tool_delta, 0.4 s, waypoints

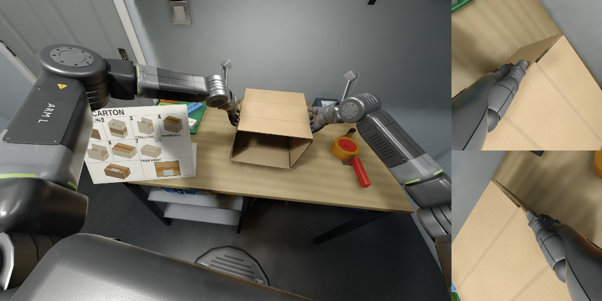R 254 425 502, -81 39 44, 57 72 40, 29, tips 55 104 75, 27 143 98, 5 154 102, -18 145 97, -40 122 85. L 109 426 530, 91 40 11, 39 -71 -58, 29, tips 55 -104 74, 27 -143 97, 4 -154 102, -18 -145 97, -39 -123 85. Base. Head 14 52. Camera 645, 0 79 62, 100 0 0

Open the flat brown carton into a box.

R499497503502500500498t501499500i500494506m499500501r501500500l500500500 L500502503498500500499t500500500i500500500m500503504r502506506l500500500 B486493518
